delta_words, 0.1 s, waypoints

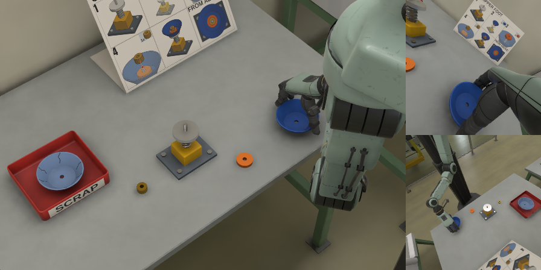R 247 1408 1196, 0 100 0, -64 0 77, 115, tips 19 -15 147, 27 123 150, 5 120 150, -16 117 146. Base. Camera 1442, -1 78 62, 100 1 0

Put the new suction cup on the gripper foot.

R left 1 up 37 away 1 tipaway 0 close 15t500509503i500499500m500501500r500501500 B500500500
